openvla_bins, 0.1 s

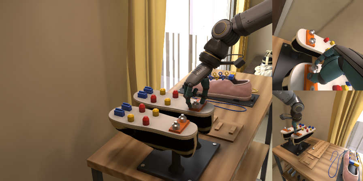R 176 35 928, 7 90 43, -92 23 -33, 17, tips 13 19 104, 13 60 106, 5 37 62. Base. Camera 612, -6 -91 -42

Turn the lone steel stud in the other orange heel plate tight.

128 128 128 125 90 110 52 128 128 128 128 128 128 128 128 128 128 128 128
